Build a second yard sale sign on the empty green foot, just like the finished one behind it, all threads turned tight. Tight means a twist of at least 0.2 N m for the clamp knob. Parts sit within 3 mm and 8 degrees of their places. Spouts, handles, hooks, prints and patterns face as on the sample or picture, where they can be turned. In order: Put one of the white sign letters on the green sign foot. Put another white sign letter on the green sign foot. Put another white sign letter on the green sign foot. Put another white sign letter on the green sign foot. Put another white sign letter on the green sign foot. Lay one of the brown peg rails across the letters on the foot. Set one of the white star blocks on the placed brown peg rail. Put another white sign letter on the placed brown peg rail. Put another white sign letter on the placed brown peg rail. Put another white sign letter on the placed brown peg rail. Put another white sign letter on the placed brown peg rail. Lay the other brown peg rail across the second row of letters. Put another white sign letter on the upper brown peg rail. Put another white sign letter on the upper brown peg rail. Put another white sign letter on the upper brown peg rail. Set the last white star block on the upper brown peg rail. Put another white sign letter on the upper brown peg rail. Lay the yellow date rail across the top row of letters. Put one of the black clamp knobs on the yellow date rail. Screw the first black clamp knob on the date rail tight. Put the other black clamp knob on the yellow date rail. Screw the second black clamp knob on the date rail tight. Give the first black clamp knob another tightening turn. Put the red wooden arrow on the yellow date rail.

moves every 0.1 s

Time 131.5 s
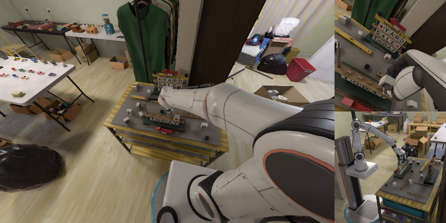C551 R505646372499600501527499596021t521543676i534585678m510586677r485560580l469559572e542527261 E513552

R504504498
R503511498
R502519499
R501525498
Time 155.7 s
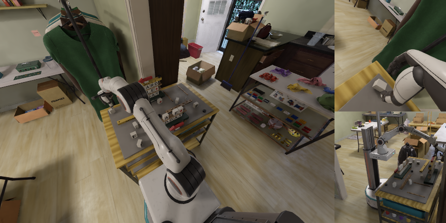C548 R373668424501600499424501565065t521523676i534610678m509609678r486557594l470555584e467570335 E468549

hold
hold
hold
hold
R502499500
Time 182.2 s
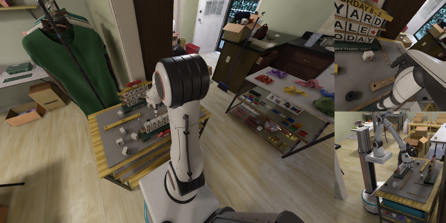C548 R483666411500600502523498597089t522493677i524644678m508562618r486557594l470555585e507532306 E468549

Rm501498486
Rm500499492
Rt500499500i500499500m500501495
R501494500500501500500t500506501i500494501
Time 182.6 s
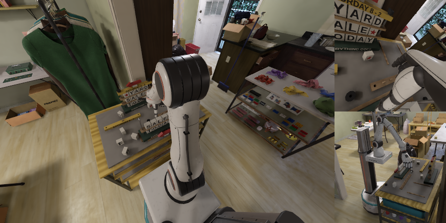C548 R483666411500600502523498597097t521485675i522645677m509561606r486557594l470555585e507532306 E468549

R502486500500503500500t500511501i500489501
R504482502500508500500t501514501i500491500
R506485504500513499500i500493499
R507490505500516499500t500505499i500492499
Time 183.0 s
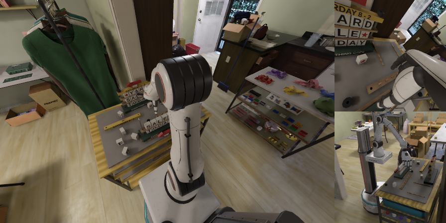C548 R485659412500600502537498593075t522500678i522632678m509562606r486557594l470555585e508532304 E468549

R508495505500518499500t500503498i500489500
R508498506500519499500t500508500i500489500
R508500506500518499500t500512500i500488500
R508500506499518499500t500512500i500489497
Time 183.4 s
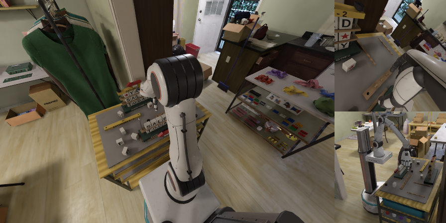C548 R488658414501600502559498581062t522507677i522620678m509562606r486557594l470555585e505533308 E468549

R509500506499518499500t500510500i500488491
R508500507500518499500t500509499i501488482
R508501507500518499500t500509494i502489482
R508501507499518499500t500511487i501497491
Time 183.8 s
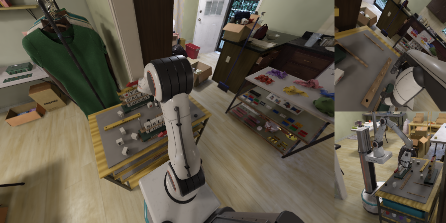C548 R492659418501600501581498559038t522522674i523601659m509562606r486557594l470555585e502537315 E468549

R509501507499518499500t500509484i500497495
R509501507500518499500t499504491i500499498
R509501506500518499500t501504490
R509501506499519500500t501504493
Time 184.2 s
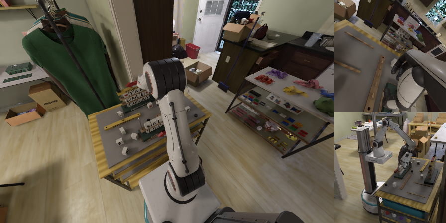C548 R495659421502600500594498534029t522530658i523600656m509562606r486557594l470555585e499542323 E468549

R509501506500519500500
R509502506500518499500t499501503i500497499m500500499r500500499l500500499
R508503505500518500500t500504503i501493498m500500496r500500496l500501497
R509503505500518500500t500500501i500499500m500500499r500499500l500501500
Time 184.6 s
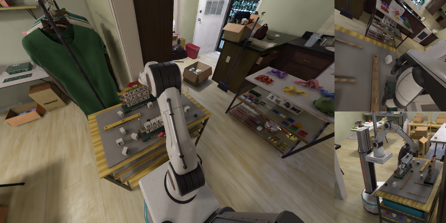C548 R499660423501600499600499505023t522534658i524596655m509562603r486557592l470556583e497548331 E468549

R510503504500518500500t501505496i500497500m500500498r500500498l501500498
R509504504500517500500t501499497i499504502m500500502r500500502l501500502
R509505504500518500500i500503501m500500502
R509505505500518500500
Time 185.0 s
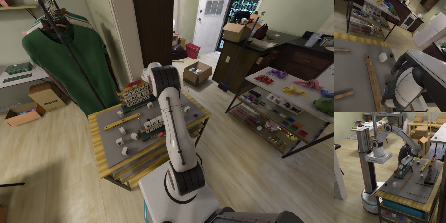C548 R502662425501600499597499478025t523534655i524599657m509562605r486557593l470556585e497554339 E468549

R509505505500518500500
R509506504500518500500
R508508504500518500500
R508509505500518500500
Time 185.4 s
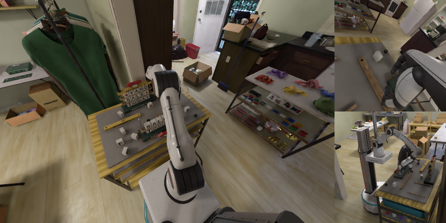C548 R505665427501600499589499454026t523534655i524599657m509562606r486557594l470556585e499563347 E468549

R508509505501518500500
R508510505501518500500
R508511505500518500500
R507514506500517500500
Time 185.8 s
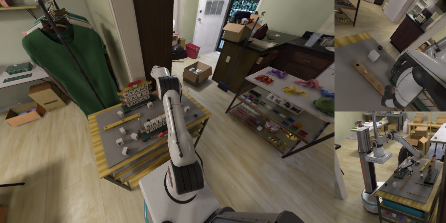C548 R509671430501600499570499429026t524534655i524600657m509562606r486557594l470556585e501573355 E468549

R507516506500516500500
R505517504500513500500
R504517503501509500500
R502512501501505500500
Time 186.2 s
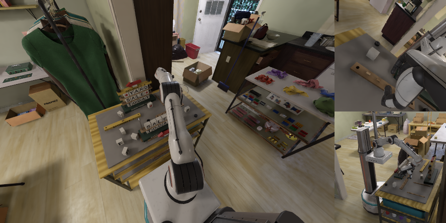C548 R511678433501600499556498417026t524534655i524600657m509562606r486557594l470556585e504584360 E468549

hold
R500499499
hold
hold
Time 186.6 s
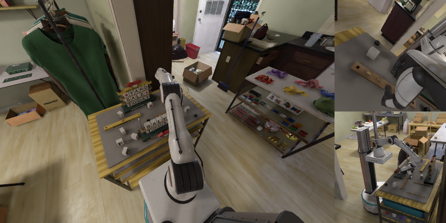C548 R511679433501600499556499417026t524534655i524600657m509562606r486557594l470556585e504585361 E468549

R500504499
R499511498500501501500
R499520497
R499527497501501500500
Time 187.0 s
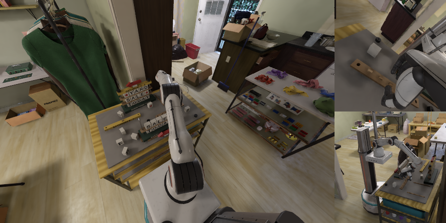C548 R511685432500600499555499416026t524534655i524600657m509562606r486557594l470556585e504587362 E468549

R499527497
R499520498
R500511499
hold
